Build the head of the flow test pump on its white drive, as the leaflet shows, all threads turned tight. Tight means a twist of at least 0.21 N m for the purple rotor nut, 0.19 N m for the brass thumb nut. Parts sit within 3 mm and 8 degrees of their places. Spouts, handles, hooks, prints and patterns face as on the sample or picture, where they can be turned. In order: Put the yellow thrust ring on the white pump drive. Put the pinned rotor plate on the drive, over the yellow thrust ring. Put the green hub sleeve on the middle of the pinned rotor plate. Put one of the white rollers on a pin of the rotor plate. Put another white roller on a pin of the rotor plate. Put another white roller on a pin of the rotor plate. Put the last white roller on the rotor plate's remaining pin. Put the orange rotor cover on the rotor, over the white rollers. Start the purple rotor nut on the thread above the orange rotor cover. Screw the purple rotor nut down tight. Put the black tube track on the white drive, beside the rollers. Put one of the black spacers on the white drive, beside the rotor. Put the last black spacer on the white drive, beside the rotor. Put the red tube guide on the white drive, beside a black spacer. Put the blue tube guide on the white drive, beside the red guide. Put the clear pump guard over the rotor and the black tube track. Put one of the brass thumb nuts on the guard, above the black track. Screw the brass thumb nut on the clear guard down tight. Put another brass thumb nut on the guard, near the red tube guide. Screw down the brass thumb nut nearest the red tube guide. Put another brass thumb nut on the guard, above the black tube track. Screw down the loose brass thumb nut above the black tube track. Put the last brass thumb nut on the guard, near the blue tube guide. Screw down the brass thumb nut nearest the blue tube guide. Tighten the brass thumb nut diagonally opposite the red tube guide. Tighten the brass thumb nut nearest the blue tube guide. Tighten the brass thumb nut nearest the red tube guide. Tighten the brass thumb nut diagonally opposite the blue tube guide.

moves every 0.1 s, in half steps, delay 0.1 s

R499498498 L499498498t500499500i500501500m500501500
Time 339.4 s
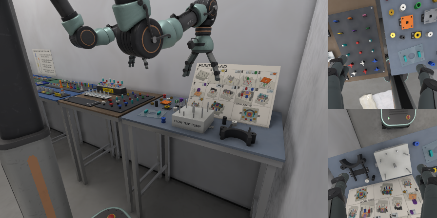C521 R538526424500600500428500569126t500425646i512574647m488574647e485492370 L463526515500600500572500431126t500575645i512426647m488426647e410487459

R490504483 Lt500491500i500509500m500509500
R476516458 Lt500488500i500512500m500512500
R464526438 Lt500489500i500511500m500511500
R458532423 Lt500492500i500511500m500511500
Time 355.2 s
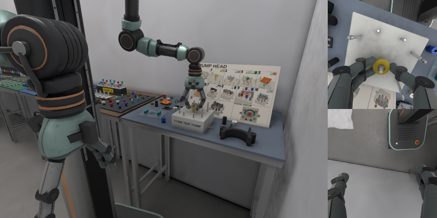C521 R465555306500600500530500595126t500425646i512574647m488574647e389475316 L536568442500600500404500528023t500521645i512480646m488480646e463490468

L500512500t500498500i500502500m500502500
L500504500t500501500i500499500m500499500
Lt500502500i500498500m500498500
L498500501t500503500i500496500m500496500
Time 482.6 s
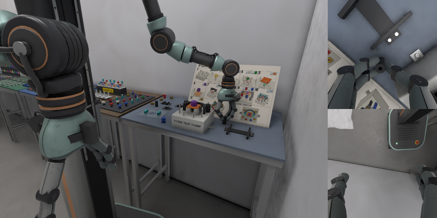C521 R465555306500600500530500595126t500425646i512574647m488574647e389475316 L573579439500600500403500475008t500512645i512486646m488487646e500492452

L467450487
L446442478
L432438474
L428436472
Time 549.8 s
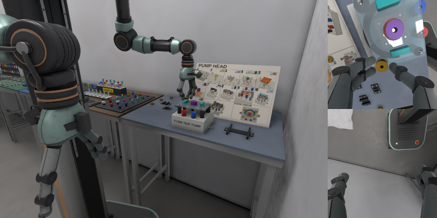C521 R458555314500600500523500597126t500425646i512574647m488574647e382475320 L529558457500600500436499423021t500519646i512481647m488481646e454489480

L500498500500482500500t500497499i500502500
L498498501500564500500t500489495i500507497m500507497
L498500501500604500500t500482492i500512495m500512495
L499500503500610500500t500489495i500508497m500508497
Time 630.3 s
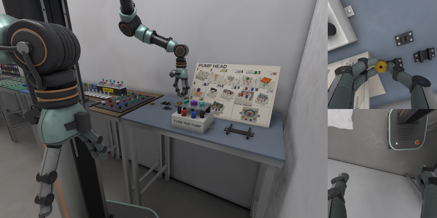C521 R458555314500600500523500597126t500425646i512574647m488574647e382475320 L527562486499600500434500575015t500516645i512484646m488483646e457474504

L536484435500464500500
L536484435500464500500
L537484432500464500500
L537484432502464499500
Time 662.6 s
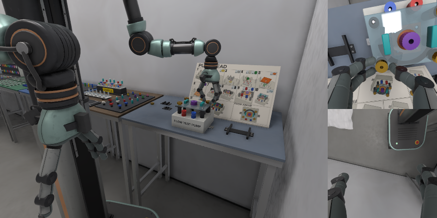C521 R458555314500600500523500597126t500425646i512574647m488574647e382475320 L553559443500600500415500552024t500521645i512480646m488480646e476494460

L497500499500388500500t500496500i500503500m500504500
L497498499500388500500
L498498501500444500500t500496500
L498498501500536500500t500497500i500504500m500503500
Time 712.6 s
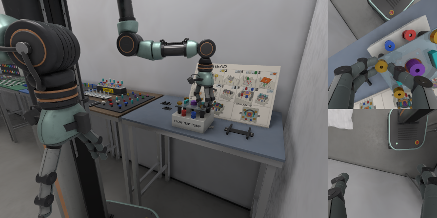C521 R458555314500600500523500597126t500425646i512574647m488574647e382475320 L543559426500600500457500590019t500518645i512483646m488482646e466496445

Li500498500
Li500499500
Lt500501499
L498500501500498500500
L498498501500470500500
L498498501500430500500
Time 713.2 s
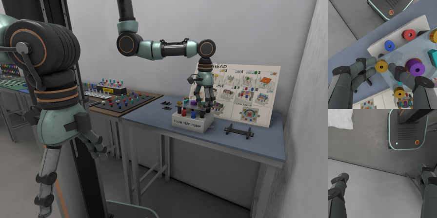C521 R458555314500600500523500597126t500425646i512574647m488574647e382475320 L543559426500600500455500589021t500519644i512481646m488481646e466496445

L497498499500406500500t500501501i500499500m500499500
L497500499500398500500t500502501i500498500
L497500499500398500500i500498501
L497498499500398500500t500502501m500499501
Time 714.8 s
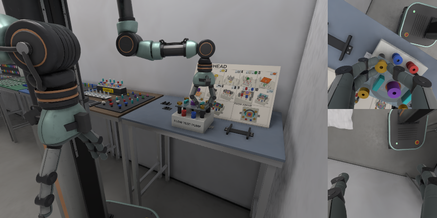C521 R458555314500600500523500597126t500425646i512574647m488574647e382475320 L543559426500600500403500523014t500516644i512485646m488485646e466496445

L501498502500592500500t500495499i500504499m500504499
L501498502500590500500t500501500i500499500m500499500
L500498500500538500500t500502500i500498500m500498500
L497498499500464500500t500502500i500498500m500496500
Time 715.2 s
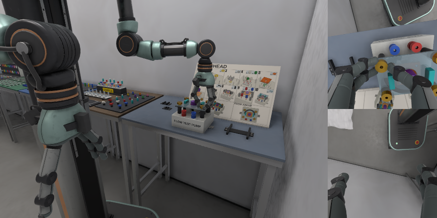C521 R458555314500600500523500597126t500425646i512574647m488574647e382475320 L543559426500600500434500576018t500518645i512483646m488484646e466496445

L497498499500422500500t500502500i500498500
L497498499500412500500
L497498499500410500500i500498500m500498500
L498500501500410500500t500501500i500498500m500498500
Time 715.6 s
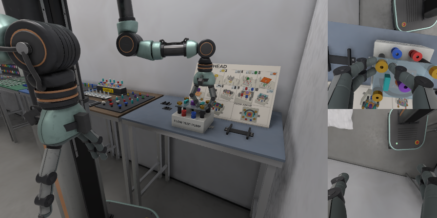C521 R458555314500600500523500597126t500425646i512574647m488574647e382475320 L543559426500600500405500530022t500521645i512481646m488481646e466496444

L498500501500408500500t500502500i500498500m500498500
L500498500500410500500t500499500i500501500m500501500
L500498500500410500500t500496500i500504500m500504500
L500498500500410500500
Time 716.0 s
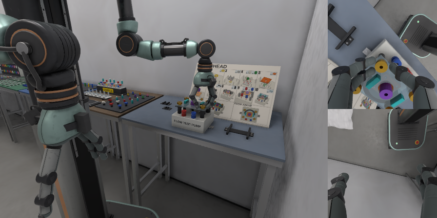C521 R458555314500600500523500597126t500425646i512574647m488574647e382475320 L543559426500600500407500463024t500521645i512480646m488480646e466496444

L500498500500464500500t500496500i500504500m500505500
L498500501500536500500t500494498i500503499m500505498
L495500503500578500500t500484493i500510496m500513495
L496500505500590500500t500478489i500515493m500515493
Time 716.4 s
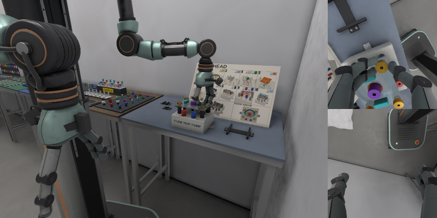C521 R458555314500600500523500597126t500425646i512574647m488574647e382475320 L543559425500600500410500456017t500518645i512484646m488484646e466496444

L499498503499592498500t500486494i500511496m500511496
L501498502499590498500t500485494i500513495m500511496
L501498502500590500500t500482492i500515494m500513495
L501498502500592500500t500482492
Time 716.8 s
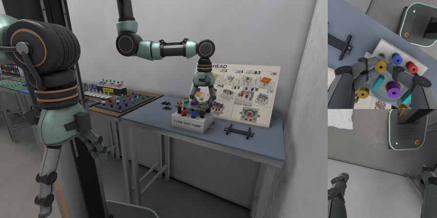C521 R458555314500600500523500597126t500425646i512574647m488574647e382475320 L543559426500600500403500523013t500516644i512485646m488486645e466496445

L500498500500590500500t500492497i500507498m500505499
L500498500500592500500t500500499i500500501m500499500
L499498498500566500500t500501500i500499500m500497500
Lt500503500i500499499m500494500
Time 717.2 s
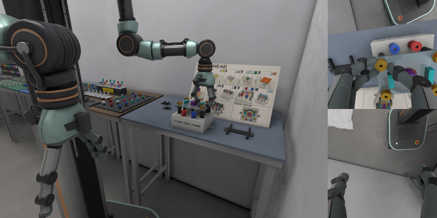C521 R459555314500600500523500597126t500425646i512574647m488574647e382475320 L544559427500600500436500577015t500517644i512482647m488487645e466496445

L495498499500506500500
hold
hold
L498500501500474500500
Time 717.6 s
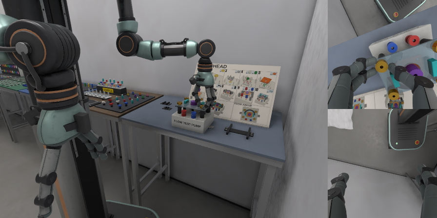C521 R458555314500600500523500597126t500425646i512574647m488574647e382475320 L543559426500600500441500581021t500519645i512481646m488482645e466496445

L498500501500438500500i500499500
L500498500500418500500t500501500m500498501
L499498498500414500500
L497498499500414500500t500501500
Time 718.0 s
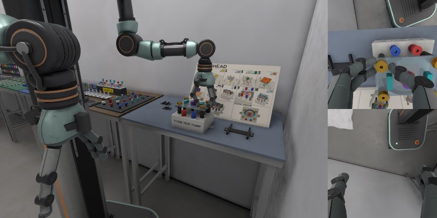C521 R458555314500600500523500597126t500425646i512574647m488574647e382475320 L543559426500600500411500547022t500520645i512481646m488481646e466496444

L497498499500414500500t500500501i500499501m500500501
L498498501500414500500t500497501i500503501m500503501
L500498500500414500500m500504501
L500500500500438500500t500495500i500505500m500505500
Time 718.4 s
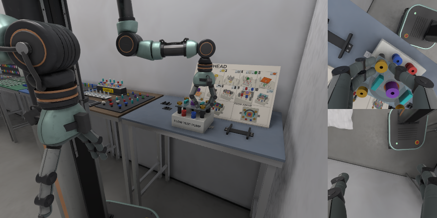C521 R458555314500600500523500597126t500425646i512574647m488574647e382475320 L543559426500600500401500484021t500519646i512481647m488481647e466496444

L501500497t500499500i500505500m500506500
Li500505500m500501500
Lt500497499i500501500m500503499
Lt500485494i500508496m500511495
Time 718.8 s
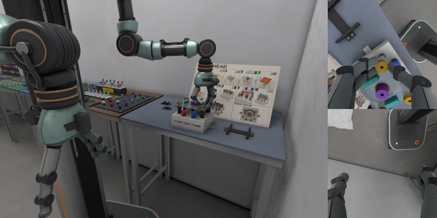C521 R458555314500600500523500597126t500425646i512574647m488574647e382475320 L543559425500600500406500466017t500518646i512485647m488484647e466496444

L497500499500506500500t500475488i500516493m500519492
L497498499499518498500t500470484i500521490m500524489
L499498498499528498500t500474487i500518492m500521491
L500498500500536500500t500473485i500521490m500523489
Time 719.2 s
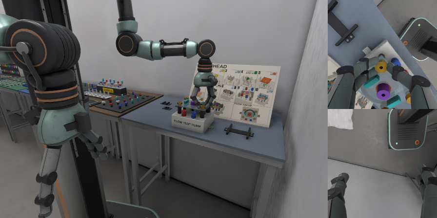C521 R458555314500600500523500597126t500425646i512574647m488574647e382475320 L543559426500600500403500476013t500515645i512486646m488485646e465496444

L500498500498540501500
L500498500498540501500
L500498500500540500500
L500498500500540500500
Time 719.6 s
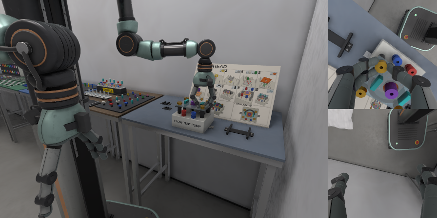C521 R458555314500600500523500597126t500425646i512574647m488574647e382475320 L543559425500600500400500504011t500515645i512491644m488484647e466496444

L499498505502540499500i500513494m500526488
L500498507500540500500i500510496
L500498507500540500500
L501498506500540500500m500525489
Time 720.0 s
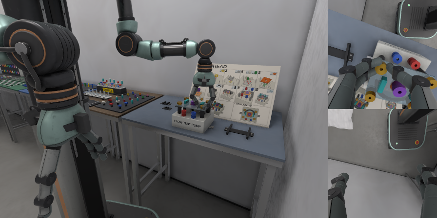C521 R458555314500600500523500597126t500425646i512574647m488574647e382475320 L542559425500600500405500532011t500515645i512491645m488483647e465496444

L500498504500540500500i500513494m500526488
L501498502500528500500
L501498502500514500500i500516492
hold
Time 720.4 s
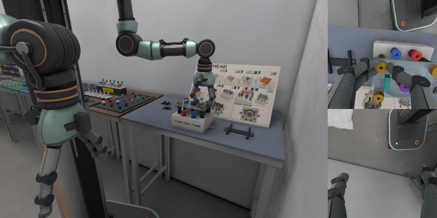C521 R458555314500600500523500597126t500425646i512574647m488574647e382475320 L542559426500600500413500550012t500515645i512488645m488485647e466496444

hold
L500498500500512500500
L498498501500524500500
L498498501500528500500
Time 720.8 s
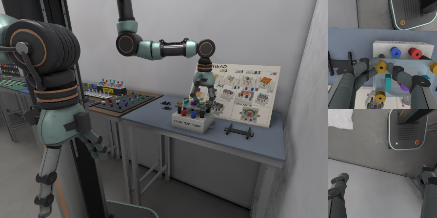C521 R458555314500600500523500597126t500425646i512574647m488574647e382475320 L543559426500600500418500557012t500515645i512487645m488485647e466496444

L498498501500528500500i500518492m500523489
L500498500500520500500
hold
hold
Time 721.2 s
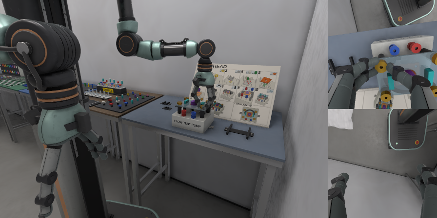C521 R458555314500600500523500597126t500425646i512574647m488574647e382475320 L543559426500600500426500567012t500515645i512486645m488485647e466496445

Lt500479490i500515495m500518493
L501498502t500493497i500505498m500506498
Lt500501500i500499500m500499500
Lt500502500i500498500m500498500
L500500500500500500500t500502500i500498500m500496500
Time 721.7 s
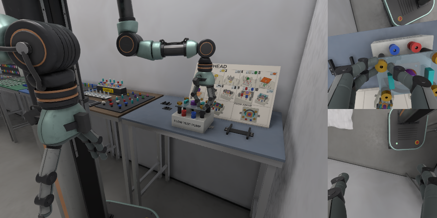C521 R458555314500600500523500597126t500425646i512574647m488574647e382475320 L543559426500600500426500567017t500518645i512484646m488484647e466496445

L498500501t500503500i500497500m500496500
hold
hold
Lt500501500i500498500m500498500
L498498501500478500500t500501500
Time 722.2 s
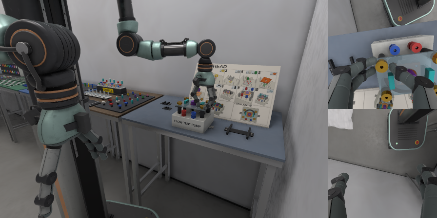C521 R458555314500600500523500597126t500425646i512574647m488574647e382475320 L543559426500600500426500567023t500521645i512481646m488480647e466496445

L498498501500440500500t500501500i500498501
L497500499500412500500t500501500
L497500499500402500500
L499498498500404500500t500495500i500505500m500506499
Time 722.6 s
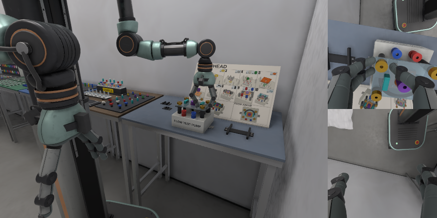C521 R458555314500600500523500597126t500425646i512574647m488574647e382475320 L543559426500600500403500526026t500522645i512479647m488478647e466496444

L498498501500402500500t500495500m500502499
L500498500500424500500t500495500i500505500
L500500500500462500500t500495500i500505500
Lt500499500i500501500m500501500
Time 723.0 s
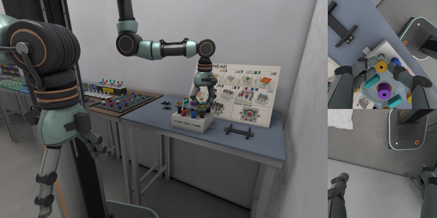C521 R458555314500600500523500597126t500425646i512574647m488574647e382475320 L543559425500600500406500466019t500518646i512484647m488479646e466496444

L500498500500502500500t500490496i500507497m500508498
L500498500500504500500t500481491i500514494m500516495
L500500500500506500500t500475486i500519491m500520492
L500498500500514500500t500478489i500517493m500515494
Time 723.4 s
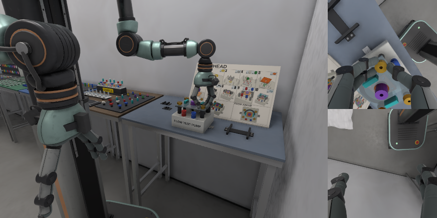C521 R458555314500600500523500597126t500425646i512574647m488574647e382475320 L543559425500600500406500467013t500515645i512486646m488484646e466496444

L500498500500526500500t500477489i500518493m500516494
L500498500500534500500t500478489i500517493
L500498500499536498500t500477489i500518493
L500498500499530498500t500474487i500520491m500518493
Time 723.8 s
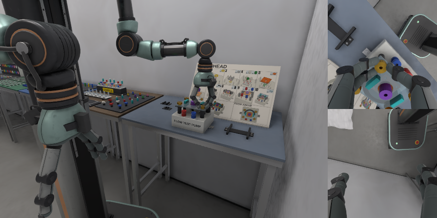C521 R458555314500600500523500597126t500425646i512574647m488574647e382475320 L543559425500600500401500486013t500515645i512486646m488484645e466496444

Lt500473485i500522490m500518492
hold
hold
L501498497500514500500
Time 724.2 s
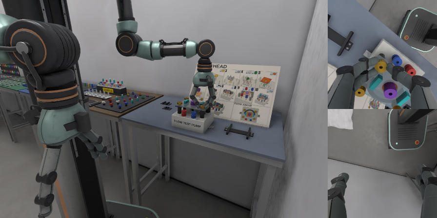C521 R458555314500600500523500597126t500425646i512574647m488574647e382475320 L542559426500600500400500494013t500515645i512485646m488485645e465496444

L500498500500526500500
L500498500500530500500
L501498497500530500500
L501498497498520501500
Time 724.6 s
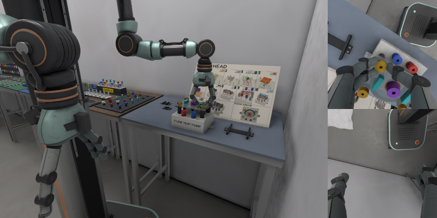C521 R458555314500600500523500597126t500425646i512574647m488574647e382475320 L542559426500600500401500510013t500515645i512485646m488485645e465496444

hold
L501498497500504500500
hold
hold
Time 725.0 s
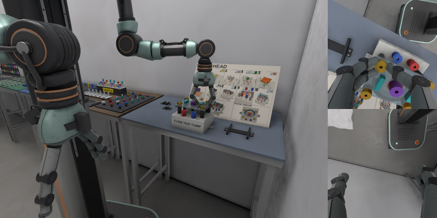C521 R458555314500600500523500597126t500425646i512574647m488574647e382475320 L542559426500600500401500515013t500515645i512485646m488485645e466496444

L501498497500514500500
L501498497500526500500
L499498498498532501500
L499498498498530501500
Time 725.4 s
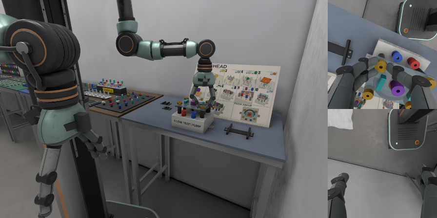C521 R458555314500600500523500597126t500425646i512574647m488574647e382475320 L542559426500600501403500525013t500515645i512485646m488485645e466496444

L501498497500520500500
L500498496i500525488m500516493
hold
hold
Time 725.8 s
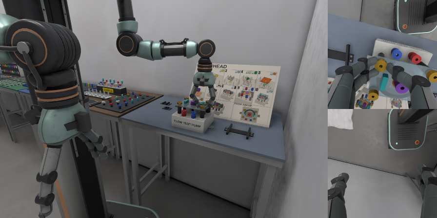C521 R458555314500600500523500597126t500425646i512574647m488574647e382475320 L543559426500600501407500536013t500515645i512483647m488487645e466496444

L499498494498514501500i500526488m500514494
L499498494498524501500
L497498495500528500500
L496498493500528500500
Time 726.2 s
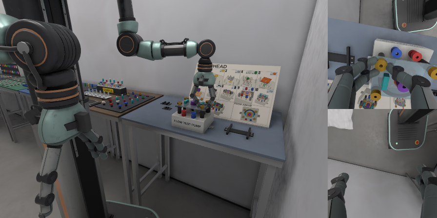C521 R459555315500600500523500597126t500425646i512574647m488574647e382475320 L543559427500600500411500546012t500515645i512483647m488489644e466496445

L496498493500518500500i500527487m500511495
hold
hold
L496498493498500501500t500480490i500522491m500507497
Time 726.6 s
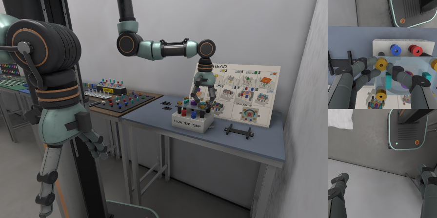C521 R459555314500600500523500597126t500425646i512574647m488574647e382475320 L543559427500600501416500555011t500515644i512483647m488490644e466496445

Lt500493497i500508498m500502499
L496498493500500500500t500501500i500499500m500499500
L494498494500498500500t500502500i500498500m500498500
L494494494t500502500i500497500m500497500
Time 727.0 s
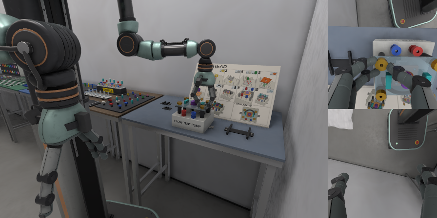C521 R459555314500600500523500597126t500425646i512574647m488574647e382475320 L543559427500600500416500554015t500517645i512482647m488488645e466496445

L495490496t500503500i500496500m500497500
L497482499t500504500m500494500
L497476502t500505500m500492501
L497484502t500503500m500494501
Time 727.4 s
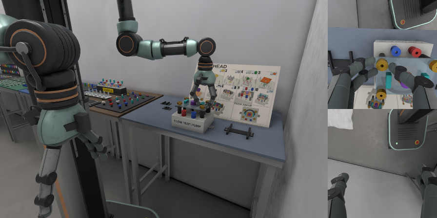C521 R458555314500600500523500597126t500425646i512574647m488574647e382475320 L543556426500600500416500554024t500521645i512478647m488482645e466496444

Lm500497501
hold
hold
L508496514500492500500
